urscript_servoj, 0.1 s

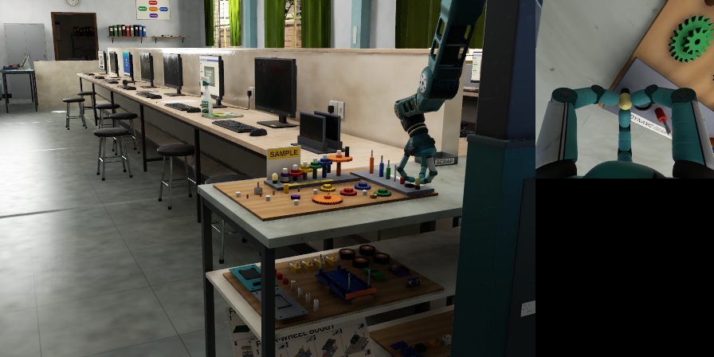R joints 18 21 55 -16 -113 -24, 389 -133 814, 0 0 -100, 100 8 0, 20, tips 0 -18 135, 15 9 135, -16 9 136. Torso joints 813. Base. Camera -960 968 1241, 89 -38 -24, -40 -92 0
servoj([0.3212, 0.3640, 0.9666, -0.2802, -1.9726, -0.4275])
rq_move(221)
set_thumb([0.000, -0.018, 0.135])
set_index([0.015, 0.009, 0.135])
set_middle([-0.016, 0.009, 0.136])
set_torso([0.813])
set_base([0.000, 0.000, 0.0000])

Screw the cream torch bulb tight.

servoj([0.2890, 0.3374, 1.0057, -0.3835, -1.9307, -0.5986])
set_thumb([0.000, -0.019, 0.135])
set_index([0.014, 0.009, 0.136])
set_middle([-0.016, 0.009, 0.135])
